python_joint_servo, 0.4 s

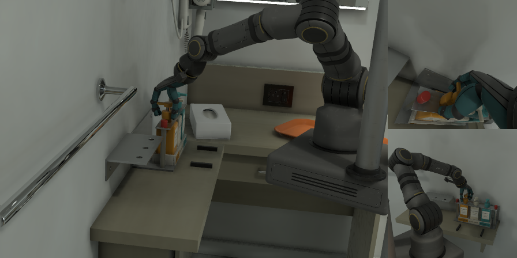R joints -93 46 -79 114 57 30 -10, 481 186 143, -1 0 -100, 100 -5 -1, 41, tips 14 12 105, 18 65 106, 3 66 106. Torso joints 580. Base. Camera -360 1397 571, 50 -81 -30, -84 -54 5
arm.servo_j([-1.617, 0.806, -1.384, 1.990, 1.000, 0.530, -0.172])
arm.gripper.move(0.041)
arm.move_thumb(0.014, 0.012, 0.105)
arm.move_index(0.018, 0.065, 0.106)
arm.move_middle(0.003, 0.066, 0.106)
torso.move(0.580)
base.move(0.000, 0.000, 0.000)

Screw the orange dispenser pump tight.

arm.servo_j([-0.958, 0.442, -0.825, 1.915, 1.222, 0.749, -1.551])
arm.gripper.move(0.050)
arm.move_thumb(0.013, 0.007, 0.105)
arm.move_index(0.018, 0.070, 0.106)
arm.move_middle(0.004, 0.071, 0.105)
